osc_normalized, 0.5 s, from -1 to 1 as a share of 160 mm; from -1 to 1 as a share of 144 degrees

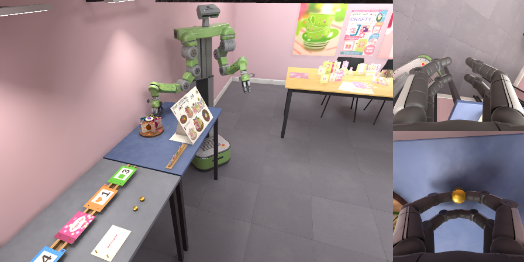R 188 -584 26, 0 0 -100, -64 77 0, 19, tips 18 -17 131, 18 18 131, -18 5 131, -18 -5 130. L 407 186 138, 33 2 -94, 84 -46 28, 24, tips 19 20 147, 18 -20 146, -18 -20 146, -18 20 146. Base. Camera 1916 -1113 952, -76 39 -53, 48 88 -4

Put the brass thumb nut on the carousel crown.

[0.361, -0.200, 0.473, 0.000, 0.001, 0.261, 0.93, 0.000, 0.000, 0.000, 0.000, 0.000, 0.000, 0.000, 0.000, 0.000, 0.000, 0.000, 0.000, 0.000, 0.000, 0.000, 0.000, 0.000, 0.000, 0.61, 0.000, 0.000, 0.000, 0.000, 0.000, 0.000, 0.000, 0.000, 0.000, 0.000, 0.000, 0.000, 0.000, 0.000, 0.000]
